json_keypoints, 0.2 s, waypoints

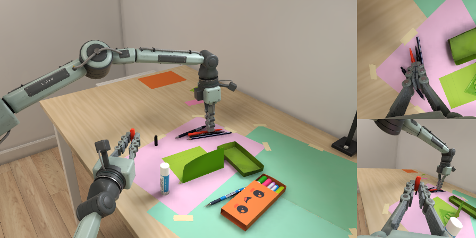R 413 368 135, 0 100 0, 100 0 0, 11. L 610 641 29, 10 -1 -100, 44 -90 5, 0. Camera 631 -272 589, -13 85 -51, 99 15 1
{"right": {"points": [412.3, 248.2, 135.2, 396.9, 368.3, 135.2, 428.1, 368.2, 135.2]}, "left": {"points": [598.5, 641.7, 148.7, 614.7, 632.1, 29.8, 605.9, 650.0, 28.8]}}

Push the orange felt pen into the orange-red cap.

{"right": {"points": [412.5, 248.7, 134.7, 402.8, 368.7, 134.6, 422.8, 368.6, 134.6]}, "left": {"points": [595.1, 649.4, 146.2, 609.4, 643.6, 26.8, 600.6, 661.6, 26.6]}}
